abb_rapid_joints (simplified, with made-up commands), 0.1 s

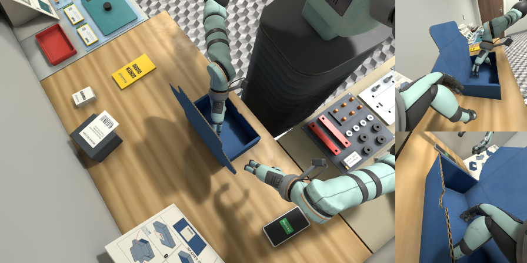R joints 46 11 -59 82 48 -66 37, 439 97 13, 1 1 -100, 64 77 1, 75, tips 12 -6 104, 18 81 105, 3 82 104. L joints 16 52 -2 96 119 -95 5, 421 311 129, -24 -31 -92, -73 68 -4, 48, tips 12 -9 105, 18 -70 105, 3 -70 106. Torso joints 311. Base. Camera 616 355 841, -11 -30 -95, -88 48 -5
T_ROB_R: MoveAbsJ [46.3,11.4,-59.0,81.8,48.1,-65.7,37.4], v10, fine, tool0;
T_ROB_R: g_MoveTo 75.1;
T_ROB_R: Set_thumb [12.3,-5.7,103.8];
T_ROB_R: Set_index [17.6,81.4,105.4];
T_ROB_R: Set_middle [2.8,82.4,104.0];
T_ROB_L: MoveAbsJ [16.2,51.5,-2.4,95.5,119.3,-94.8,4.5], v10, fine, tool0;
T_ROB_L: g_MoveTo 48.4;
T_ROB_L: Set_thumb [12.4,-8.9,104.6];
T_ROB_L: Set_index [17.7,-69.8,105.2];
T_ROB_L: Set_middle [3.2,-70.1,105.6];
Set_torso [311.1];
Set_base [0.0,0.0,0.0];

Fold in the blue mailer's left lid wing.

T_ROB_R: MoveAbsJ [46.2,10.9,-59.6,79.7,48.2,-64.7,36.5], v100, fine, tool0;
T_ROB_R: g_MoveTo 72.7;
T_ROB_R: Set_thumb [13.0,-3.4,104.3];
T_ROB_R: Set_index [18.1,82.1,105.4];
T_ROB_R: Set_middle [3.5,82.4,105.0];
T_ROB_L: MoveAbsJ [15.4,52.0,-0.7,92.6,121.0,-92.2,8.1], v150, fine, tool0;
T_ROB_L: g_MoveTo 48.8;
T_ROB_L: Set_thumb [12.5,-8.7,104.6];
T_ROB_L: Set_index [17.6,-69.9,105.2];
T_ROB_L: Set_middle [3.3,-70.2,105.5];
Set_base [0.1,0.1,0.0];
